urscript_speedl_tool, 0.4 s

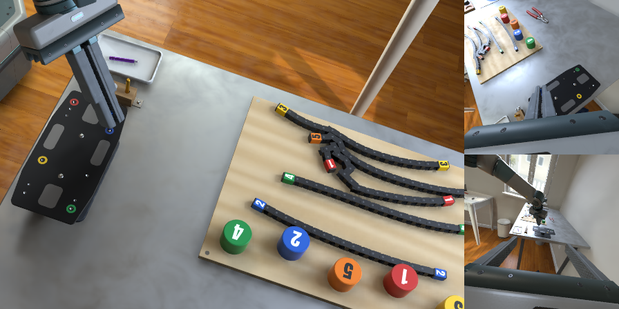R -465 597 703, 87 30 -40, -38 -12 -92, 128. L -25 753 527, 42 82 -38, -68 0 -73, 5. Camera 839, 16 83 53, 98 -19 0

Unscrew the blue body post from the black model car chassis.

speedl(in_tool([0.000, 0.000, -0.001, 0.00, 0.00, 0.00]), a=5) # right
rq_move(0) # right
speedl(in_tool([0.002, 0.002, -0.005, 0.38, 0.01, -0.56]), a=5) # left
rq_move(254) # left
